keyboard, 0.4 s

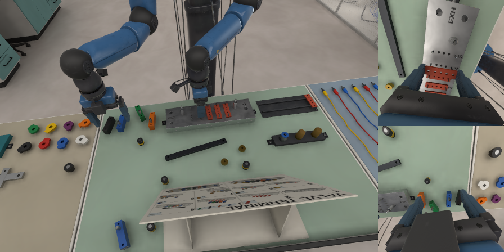R -303 498 413, 0 100 0, -98 0 -19, 94. L 1 579 526, 0 100 0, -11 0 99, 75. Base. Camera 659, -6 80 60, 100 7 0

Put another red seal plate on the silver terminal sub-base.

L> a1 f7 x11
